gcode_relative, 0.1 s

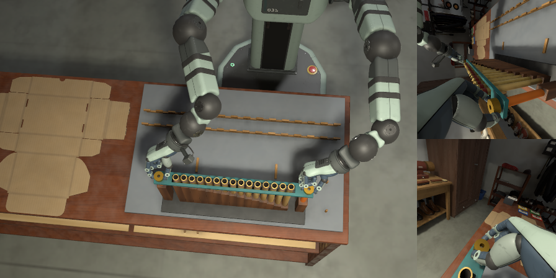R 697 -323 258, 56 1 -83, 2 -100 1, 12, tips 15 23 105, 13 58 105, 6 38 53, -8 37 47. L 698 97 258, 59 -10 -80, 16 99 0, 12, tips 12 -23 104, 13 -57 105, 5 -38 53, -8 -36 47. Base. Camera 1066 -74 1664, -33 -8 -94, -10 99 -5

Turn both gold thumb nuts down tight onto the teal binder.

T1 G91 G1 X-0.6 Y-1.1 Z0.2 A-0.8 B2.7 C7.3 S13.0
T1 M100 (index) 1.0 1.3 0.1
T2 G91 G1 X-1.3 Y-1.3 Z0.9 A-0.2 B2.5 C7.2 S12.6
T2 M100 (index) -0.4 -1.2 -0.2
